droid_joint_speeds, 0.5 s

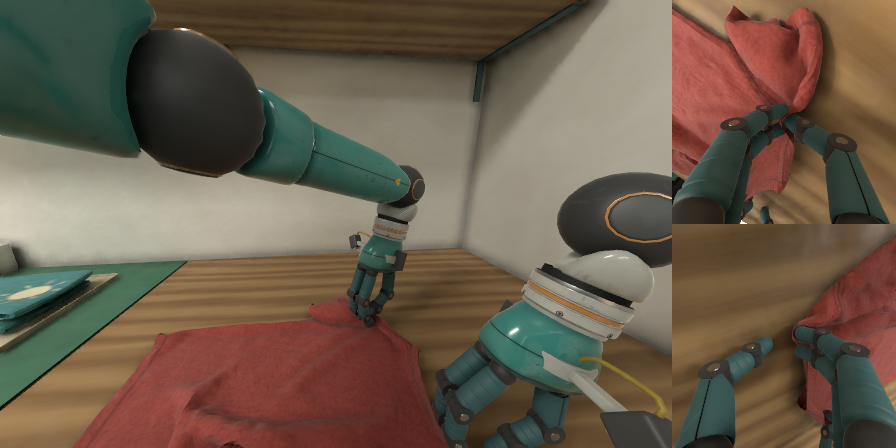R joints 70 47 -73 103 88 -66 -40, 393 -56 29, -13 32 -94, -25 91 34, 25, tips 0 -21 146, 12 20 146, -12 20 147. L joints 89 12 -84 30 -89 91 -1, 551 81 30, -18 19 -97, 78 -57 -26, 0, tips 0 9 144, 12 -3 146, -12 -2 146. Torso joints 482. Base. Head 18 14. Camera 197 28 288, 92 29 -25, 30 -95 0

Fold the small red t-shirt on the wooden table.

[0.18, 0.04, -0.01, 0.12, -0.03, -0.20, 0.19, 0.80, 0.000, 0.000, 0.000, 0.000, 0.000, 0.000, 0.000, 0.000, 0.000, 0.00, 0.00, 0.00, 0.00, 0.00, 0.00, 0.00, 1.00, 0.000, 0.000, 0.000, 0.000, 0.000, 0.000, 0.000, 0.000, 0.000, 0.000, 0.000, 0.000, 0.000, 0.00, 0.00]
